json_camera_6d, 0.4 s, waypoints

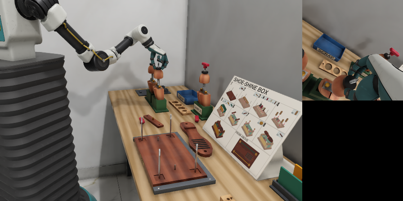R 43 -194 1411, 0 94 33, 99 -5 16, 27, tips 15 26 124, 24 69 125, 5 68 125, -10 42 57, -22 42 51. Base. Camera 536, -1 -94 -33
{"arm": {"position": [0.043, -0.194, 1.411], "rotation": [-0.165, -0.331, 0.929, 0.986, -0.051, 0.158], "gripper": 0.027, "thumb": [0.015, 0.026, 0.124], "index": [0.024, 0.069, 0.125], "middle": [0.005, 0.068, 0.125], "ring": [-0.010, 0.042, 0.057], "little": [-0.022, 0.042, 0.051]}, "base": [0.000, 0.000, 0.000]}

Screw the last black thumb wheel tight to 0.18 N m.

{"arm": {"position": [0.042, -0.195, 1.412], "rotation": [0.623, -0.254, 0.740, 0.782, 0.207, -0.587], "gripper": 0.013, "thumb": [0.018, 0.046, 0.118], "index": [0.022, 0.059, 0.123], "middle": [0.005, 0.057, 0.121], "ring": [-0.011, 0.042, 0.056], "little": [-0.021, 0.041, 0.051]}, "base": [0.001, 0.000, 0.000]}
